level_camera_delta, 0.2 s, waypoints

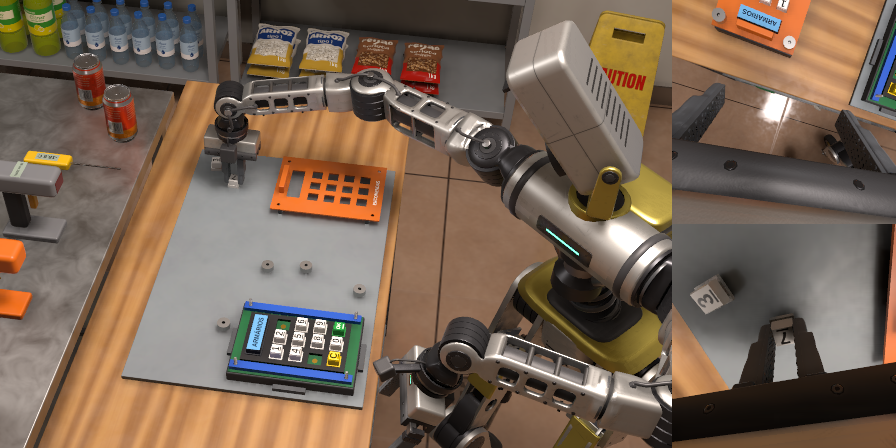R -174 1439 1595, 0 100 0, 99 0 -17, 19. L 117 1238 838, -43 90 1, 3 0 100, 110. Base. Camera 1472, 2 70 71, 100 -3 0

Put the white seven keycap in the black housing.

R502481495500496500481 L500500500 B500500500
